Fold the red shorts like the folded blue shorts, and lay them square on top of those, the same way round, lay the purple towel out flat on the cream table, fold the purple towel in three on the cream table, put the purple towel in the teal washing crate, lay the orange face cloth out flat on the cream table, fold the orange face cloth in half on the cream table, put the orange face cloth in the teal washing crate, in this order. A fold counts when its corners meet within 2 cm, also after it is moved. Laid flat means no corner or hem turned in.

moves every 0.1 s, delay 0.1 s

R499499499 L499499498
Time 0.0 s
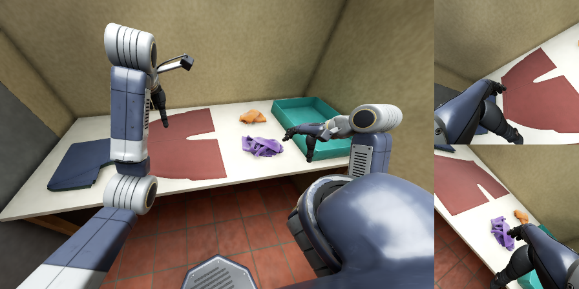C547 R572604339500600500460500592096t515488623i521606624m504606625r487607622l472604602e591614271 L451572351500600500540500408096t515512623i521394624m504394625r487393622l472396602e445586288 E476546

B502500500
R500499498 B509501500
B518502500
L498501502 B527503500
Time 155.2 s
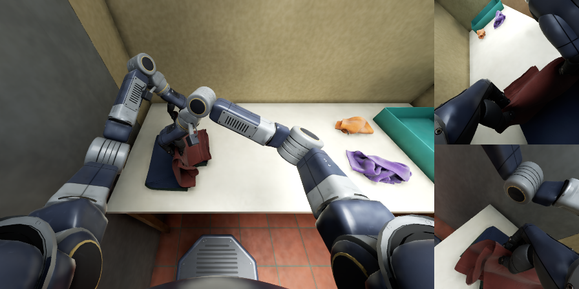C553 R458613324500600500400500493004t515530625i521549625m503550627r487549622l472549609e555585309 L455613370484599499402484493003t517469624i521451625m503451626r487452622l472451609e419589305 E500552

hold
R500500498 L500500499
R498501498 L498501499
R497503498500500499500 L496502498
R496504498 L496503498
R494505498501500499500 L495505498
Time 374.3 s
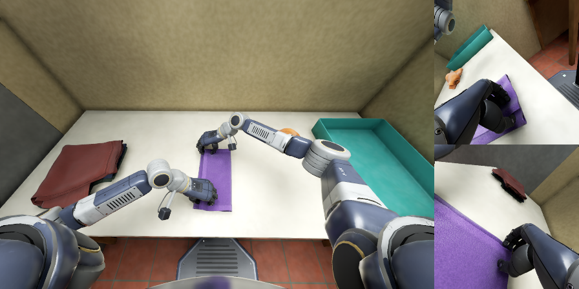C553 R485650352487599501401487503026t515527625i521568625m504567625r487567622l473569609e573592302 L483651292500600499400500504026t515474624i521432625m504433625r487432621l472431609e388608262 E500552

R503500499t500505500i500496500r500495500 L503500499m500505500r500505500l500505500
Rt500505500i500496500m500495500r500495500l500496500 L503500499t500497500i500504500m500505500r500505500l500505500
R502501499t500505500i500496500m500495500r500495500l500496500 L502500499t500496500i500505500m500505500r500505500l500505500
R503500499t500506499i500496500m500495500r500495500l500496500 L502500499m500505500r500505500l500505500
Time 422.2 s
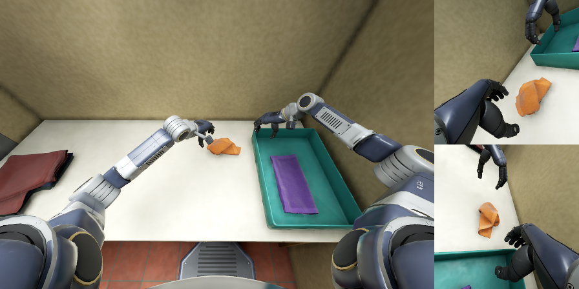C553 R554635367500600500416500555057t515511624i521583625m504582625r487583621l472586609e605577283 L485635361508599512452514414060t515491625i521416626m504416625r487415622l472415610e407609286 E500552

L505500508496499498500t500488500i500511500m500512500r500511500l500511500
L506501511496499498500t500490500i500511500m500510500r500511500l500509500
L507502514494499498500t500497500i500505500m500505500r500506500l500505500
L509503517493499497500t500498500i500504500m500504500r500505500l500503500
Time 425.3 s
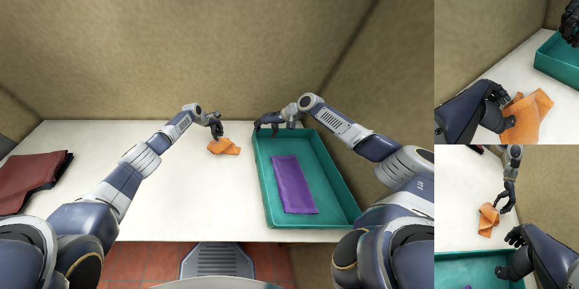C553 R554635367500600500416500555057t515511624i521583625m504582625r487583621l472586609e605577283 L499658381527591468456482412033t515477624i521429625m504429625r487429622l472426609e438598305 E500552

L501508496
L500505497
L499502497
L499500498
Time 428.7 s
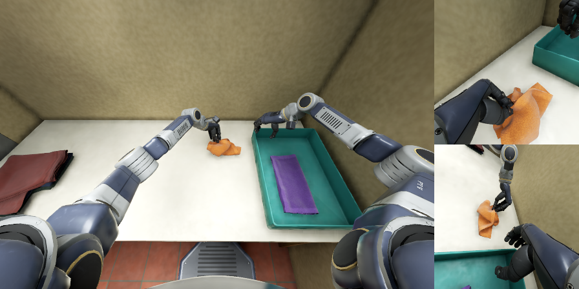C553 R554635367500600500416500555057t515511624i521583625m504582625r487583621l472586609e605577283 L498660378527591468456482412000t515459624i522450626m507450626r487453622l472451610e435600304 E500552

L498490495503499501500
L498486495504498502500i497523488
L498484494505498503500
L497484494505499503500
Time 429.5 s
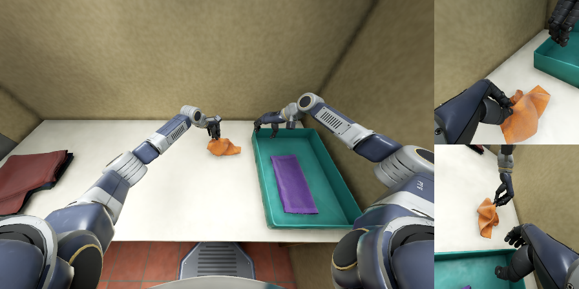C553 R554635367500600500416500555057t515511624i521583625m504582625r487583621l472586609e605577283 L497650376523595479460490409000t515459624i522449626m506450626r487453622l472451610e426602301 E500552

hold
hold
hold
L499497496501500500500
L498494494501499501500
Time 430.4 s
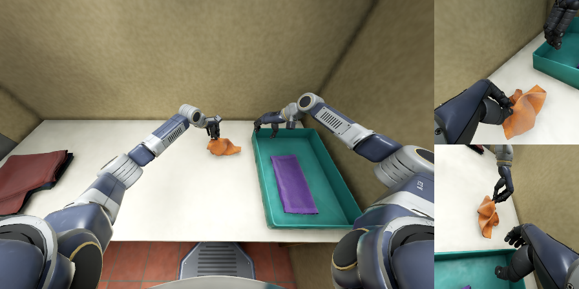C553 R554635367500600500416500555057t515511624i521583625m504582625r487583621l472586609e605577283 L496646371522596482462491408000t515459624i522449626m506450626r487453622l472451610e421603298 E500552

L495485482502498502500
L494486479501497502500
L493488478502497502500
L494491477502498502500
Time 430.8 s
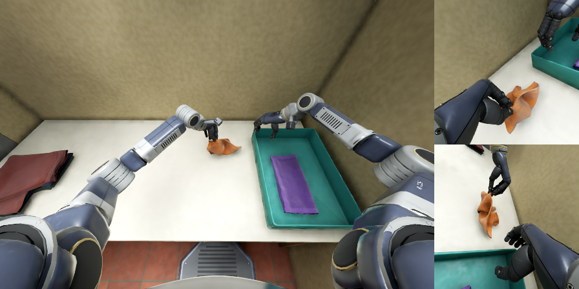C553 R554635367500600500416500555057t515511624i521583625m504582625r487583621l472586609e605577283 L493640363520597486467493406000t515459624i522449626m506450626r487453622l472451610e416605295 E500552

L494494477502498503500
L493497477502497503500e490505490
L492499477502497502500
L492500477502498502500
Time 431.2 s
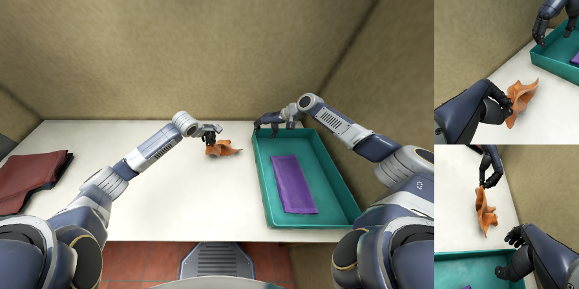C553 R554635367500600500416500555057t515511624i521583625m504582625r487583621l472586609e605577283 L489639352516598491471496404000t515459624i522449626m506450626r487453622l472451610e411608289 E500552

L492501476501498503500
L491501476501497503500
L491501476502497502500
L491502476502498502500e493508484
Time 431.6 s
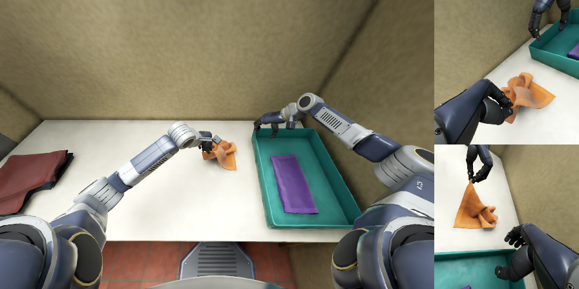C553 R554635367500600500416500555057t515511624i521583625m504582625r487583621l472586609e605577283 L486639343514599494475497403000t516459624i522449626m506451626r487453622l472451610e408613282 E500552

L492502477502498502500e494507486
L493502480502498502500e496507487
L494503483501498502500
L494502486
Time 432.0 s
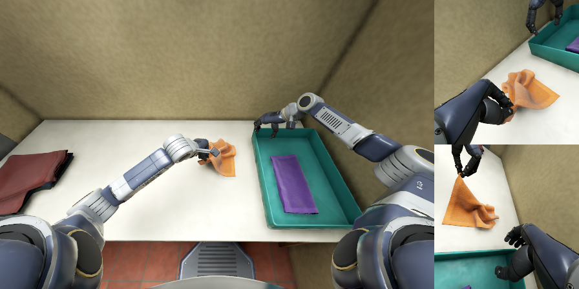C553 R554635367500600500416500555057t515511624i521583625m504582625r487583621l472586609e605577283 L483640334511599497478500402000t516459624i522449626m506451626r487453622l472451610e406616275 E500552

L495502489500499501500
L497501493501499501500
L499501496
hold
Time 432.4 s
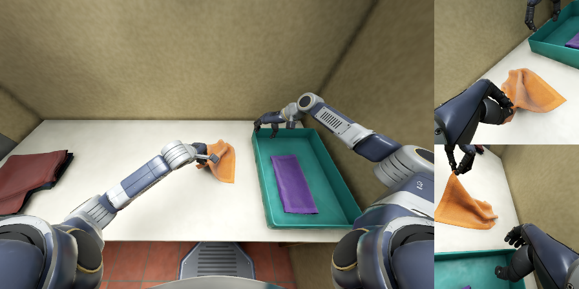C553 R554635367500600500416500555057t515511624i521583625m504582625r487583621l472586609e605577283 L481641332510599498479500402000t516459624i522449626m506451626r487453622l472451610e405618272 E500552

hold
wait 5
R496499496500502500500t500506500i500495500m500495500r500495500l500495500 L499500499
R491499493500504500500e503496497 L497501499500501501500
R488500491500505500500i500495500r500495500l500495500e504494496 L495501499500502501500
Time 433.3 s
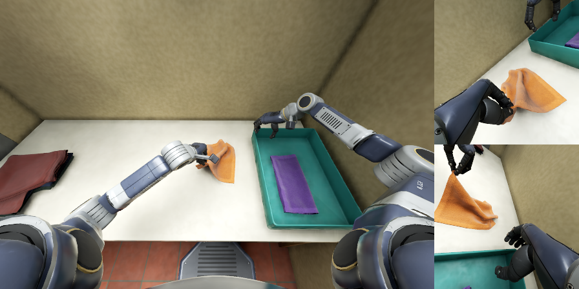C553 R553635366500600500417500556052t515513624i521581625m504580625r487581621l472583609e606576283 L481641332510600498479500402000t516459624i522449626m506451626r487453622l472451610e405618272 E500552

R485500488500506500500t500504500i500498500m500499500l500497500e504494497 L494501499501502501500
R481500485500508500500t501513498i500493500m500497500 L493502498501503501500
R477501483500510500500t500503500i500498500m500499500l500499500 L492503498500504501500
R474503480500512500500t501510498i500494499m500496499 L491504499500504501500
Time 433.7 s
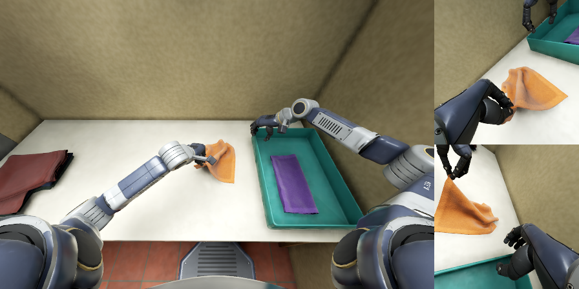C553 R546635361500600500424500565038t515523624i521575625m504576625r487577621l472579609e608572281 L478642332508600498475500403000t516459624i522449626m506451626r487453622l472451610e402617270 E500552

R472504477500514500500t499494501i500502500m500500501 L490505499501504501500
R472505476500514500500 L490506499501505501500
R473506475500514500500 L490506499501505501500
R475507476500514500500t500497500 L490506499501505502500
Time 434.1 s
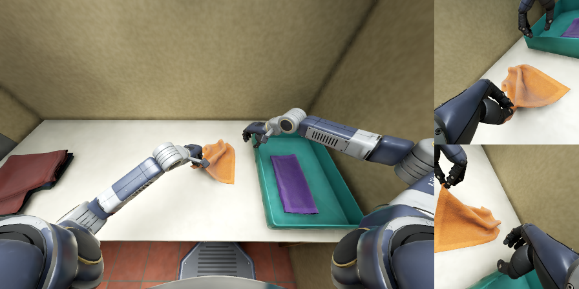C553 R534637352501600500439500579041t515519624i521575625m504576626r487577621l472579609e608567283 L474645332506600499468501405000t515459624i522449626m506450626r487453622l472451610e399617266 E500552

R477508476500514500500 L491506499500505502500
R478512476500514500500 L491507499500504501500
R480516477500514500500e489527506 L491508499501504501500e491494493
R481521477500514500500e486531505 L491508499501505502500e491494495
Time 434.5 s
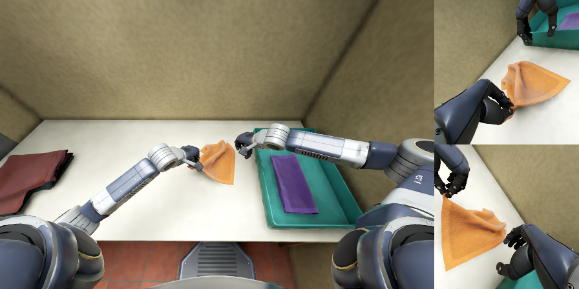C553 R522644340501600500459501591043t515518624i521576625m504576626r487577621l472579609e604576285 L470649332503600499460501408000t515459624i522449626m506450626r487453622l472451610e395615263 E500552

R482525477500514500500e483536504 L491508499501505502500
R484526479500512500500e483536501 L492508499500504501500
R487525481501511500500e484531499 L493507499500504501500
R490523484501509500500e486525499 L495506499501503501500
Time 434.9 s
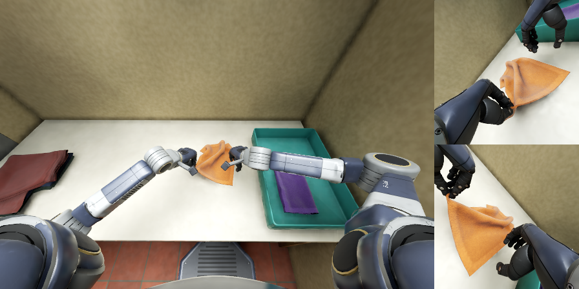C553 R516654332500600500475500597043t515518624i521576625m504576626r487577621l472579609e597591286 L467652332501600499455500411000t515459624i522449626m506450626r487453622l472451610e393613261 E500552

R492519487500507500500 L496505498501503501500
R495514490500505500500 L497503499
R497509493500504500500 L498502499500501500500
R499505496
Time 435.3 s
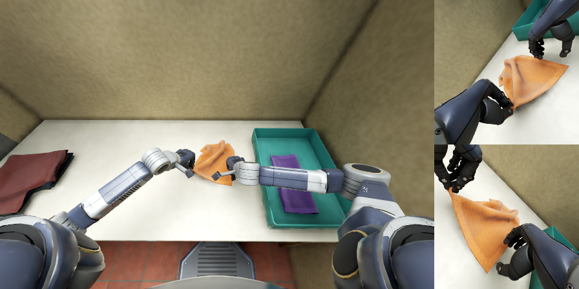C553 R512662327500600500486500599043t515518624i521576625m504576626r487577621l472579609e593598285 L465654332500600500451500413000t515459624i522449626m506450626r487453622l472451610e392613260 E500552

R500501498 L500500499
hold
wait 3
R501500500 L501499499
R502501500
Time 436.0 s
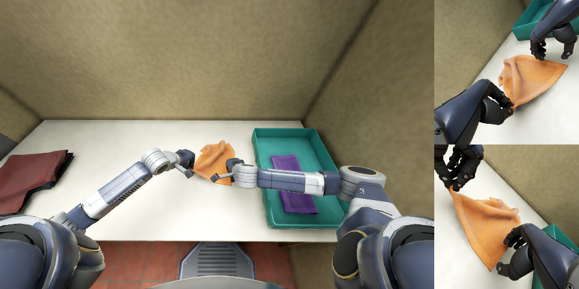C553 R512662327500600500486500599043t515518624i521576625m504576626r487577621l472579609e593599285 L465654332500600500451500413000t515459624i522449626m506450626r487453622l472451610e392613260 E500552

hold
hold
R500499499
R499499499
R498501498
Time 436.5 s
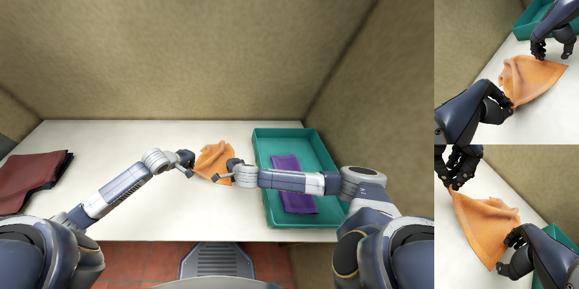C553 R512662327500600500486500599043t515518624i521576625m504576626r487577621l472579609e593599284 L465654332500600500451500413000t515459624i522449626m506450626r487453622l472451610e392613260 E500552

R496503496500501500500
R494505494500502500500
R493507493500502500500
R493511494500502500500
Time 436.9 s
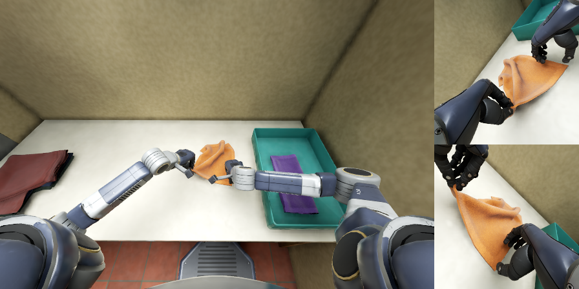C553 R510665325500600500489500599043t515518624i521576625m504576626r487577621l472579609e590602284 L465654332500600500451500413000t515459624i522449626m506450626r487453622l472451610e392613260 E500552

R494513495500503500500
R497512497e493506500
R499511498e496502501
R500509499 L501500499
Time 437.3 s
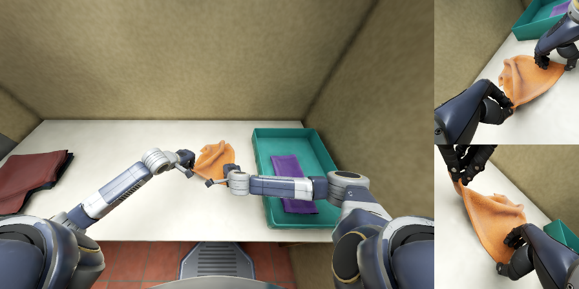C553 R508670324500600500491500600043t515518624i521576625m504576626r487577621l472579609e588605284 L465654332500600500451500413000t515459624i522449626m506450626r487453622l472451610e392613260 E500552

R500506499
hold
Rm500501500
hold
Ri501502501
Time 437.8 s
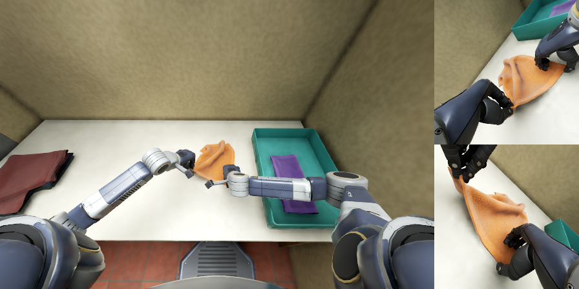C553 R508672324500600500491500600043t515518624i521575625m504576625r487577621l472579609e587605284 L465654332500600500451500413000t515459624i522449626m506450626r487453622l472451610e392613260 E500552

R501502498500500500500
R501502498504500500500
R500503498507500501500m499501501
R500502498505500501500
hold
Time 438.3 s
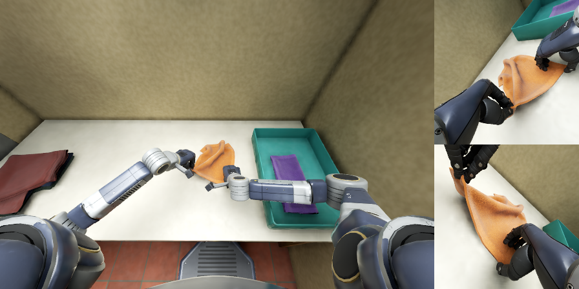C553 R508671324499600507491493599044t514517624i521576626m504576625r487577621l472579609e588607282 L465654333500600500451500413000t515459624i522449626m506450626r487453622l472451610e392613260 E500552

hold
R501503501t501503501i499494500m500496500r500496500l500496500
R501503502501500500500t501504501m501494500r500495500l500495500
R500503502502500500500i500493499r500495500l500495500
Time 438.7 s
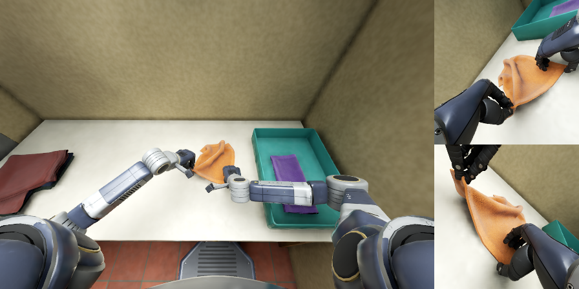C553 R508671325499600507491493599042t514517625i521573626m504574626r487574621l472575609e588607283 L465654333500600500451500413000t515459624i522449626m506450626r487453622l472451610e392613260 E500552

R500503503503500500500t501506500i500492500m500494500r500495500l500495500
R501504503m500494500r500495500l500495500
R501504503503500500500i500494500m500494500r500495500l500495500
R501504504t501508499i500493499m500494499r500495500l500495500
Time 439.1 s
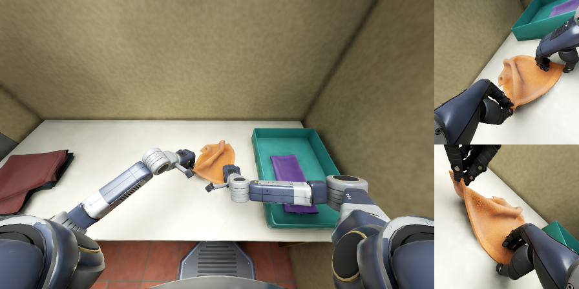C553 R508671326499600509491491599035t514517625i521566626m504567626r487569621l472570609e588607283 L465654333500600500451500413000t515459624i522449626m506450626r487453622l472451610e392613260 E500552

R501504504503501500500i500493499m500494499r500495500l500495500
R501504504504501500500i500494500m500494500r500495500l500495500
R501504503t501507500i500496500r500495500l500495500
R502504503503500500500i500495500m500495500r500495500l500495500
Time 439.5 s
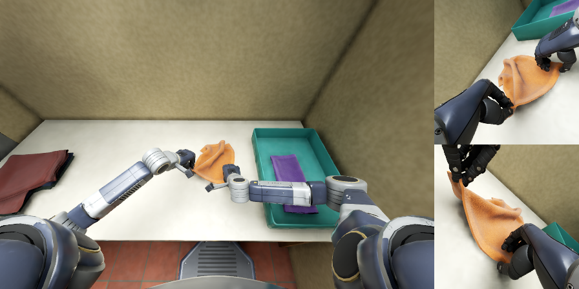C553 R508671327498599512491488599024t514521624i521558625m504560625r487563621l472564609e587607282 L465654333500600500451500413000t515459624i522449626m506450626r487453622l472451610e392613260 E500552

R502504504504500500500t501506500i500495500m500495500r500495500l500495500
R502505504504500499500t501507500i500495500m500495500r500495500l500495500
R501505504504501499500t501508500i500495500m500495500r500495500l500495500
R501505504504501500500t500508500i500494499m500494500r500495500l500495500
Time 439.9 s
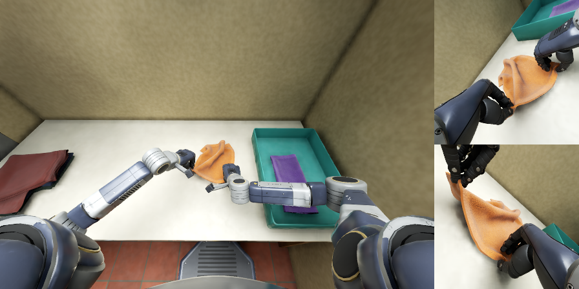C553 R508671328498599516491484598014t515524625i521552626m504555626r487557622l472558609e587608282 L465654333500600500451500413000t515459624i522449626m506450626r487453622l472451610e392613261 E500552

R502506504504500500500t500508500m500494500r500495500l500494500
Rt501508500m500494500r500495500l500494500
Rt500508499r500495500l500495500
Rt500504500i500499500m500498499r500496500
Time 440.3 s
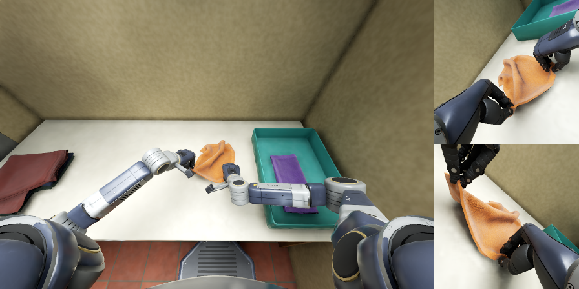C553 R508671329498598519491481598003t515531625i521549625m504549626r487551622l472551610e587608282 L465654333500600500451500413000t515459624i522449626m506450626r487453622l472451610e392613261 E500552

Rt501518494i499491496m501494496
Rt503532487i498483492m501490494
Rt505542479i497477488m501487493
hold
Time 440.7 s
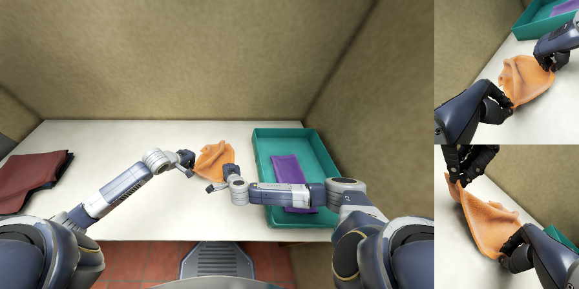C553 R508671329498598519491481598001t515533625i521549625m503548626r487547622l472549609e587608282 L465654333500600500451500413000t515459624i522449626m506450626r487453622l472451610e392613260 E500552

hold
R502503501500500500500
R502500501499499500500
R503496502498498499500e503492506
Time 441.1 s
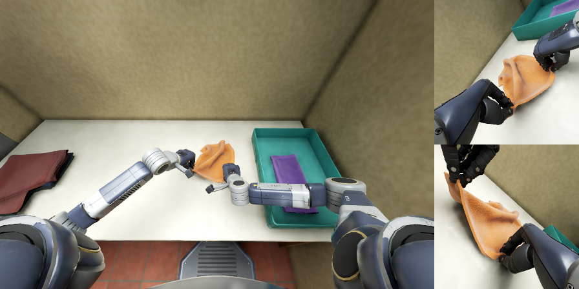C553 R508671329498598519491481598000t515533625i521549625m505548626r487547622l472549609e588608282 L465654333500600500451500413000t515459624i522449626m506450626r487453622l472451610e392613260 E500552

R503491502498497499500e505489507
R503487501497496499500e507487506
R505485501496496499500e509483507
R506484502495496500500
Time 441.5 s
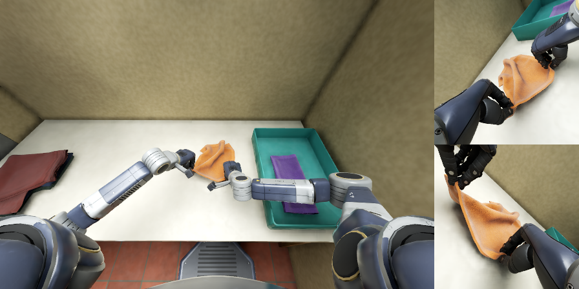C553 R509667330499599514486486598000t515533625i521549625m505548626r487547622l472549609e591602284 L465654332500600500451500413000t515459624i522449626m506450626r487453622l472451610e392613260 E500552

R507484502495495499500
R506486502496495499500
R506489502497496500500
R505492501497498500500
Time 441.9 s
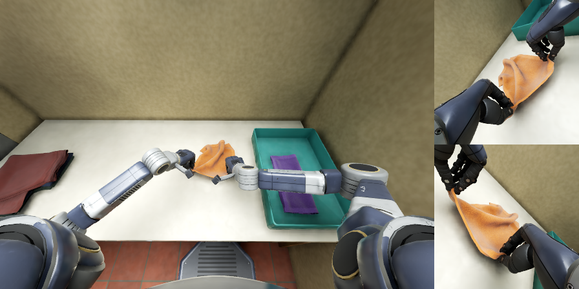C553 R512661331499600507479492597000t516533625i521549625m505548626r487547622l472549609e595594286 L465654332500600500451500413000t515459624i522449626m506450626r487453622l472451610e392613260 E500552

R503494500498498499500
R502496500
hold
hold
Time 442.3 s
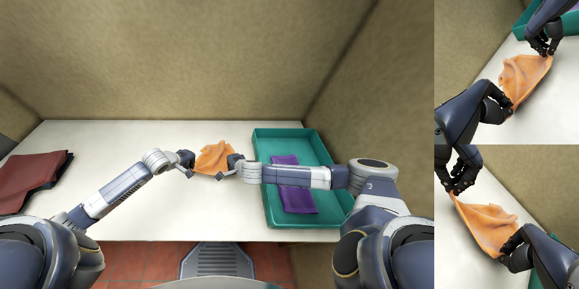C553 R513659331499600505476495597000t516533625i521549625m505548626r487547622l472549609e596592286 L465654332500600500451500413000t515459624i522449626m506450626r487453622l472451610e392613260 E500552

hold
R500497499 L499497500
R501493501 L499494501
R501489502499500500500 L499491501500499500500
R501486503 L498489502500497501500
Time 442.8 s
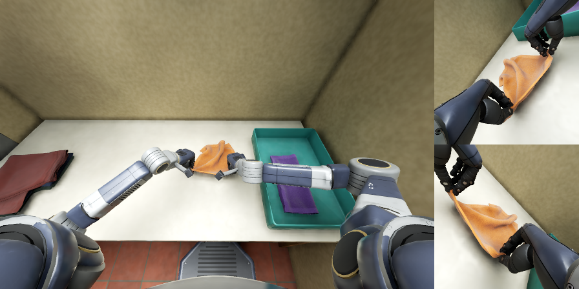C553 R513657332499600505476495597000t516533625i521549625m505548626r487547622l472549609e596591287 L465653333500600500451500413000t515459624i522449626m506450626r487453622l472451610e392612261 E500552

R501483504e502487506 L497486503500497501500
R502480506e502484507 L497483505500497500500
R502476507499500500500e501482507 L497480506500496500500
R501473508 L497477507501496500500
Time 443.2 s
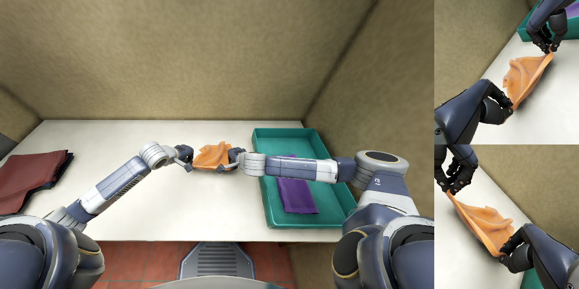C553 R514649334499600504476496597000t516533625i521549625m505548626r487547622l472549609e597584290 L463646335500600500456500410000t515459624i522449626m506450626r487453622l472451610e391610264 E500552

R501472509499500500500 L498475508501496500500
R501472509 L499475508500495500500
R502472510499500499500 L498475509500495500500
R501472511e499479507 L498474510500495500500e499485521
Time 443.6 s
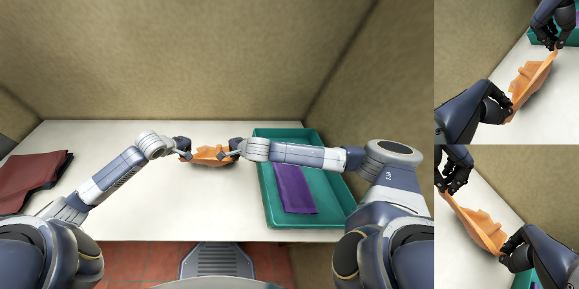C553 R514636338499600502476498597000t516533625i521549625m505548626r487547622l472549609e598577292 L463635339500600500463500407000t516459624i522449626m506450626r487453622l472451610e392607271 E500552

R501471511499500500500e499479506 L499473511500495500500
R501472511e499483504 L499474511500496500500
R501475510499500500500e498485504 L499476510500496500500
R501478509e497487504 L500478509500496500500
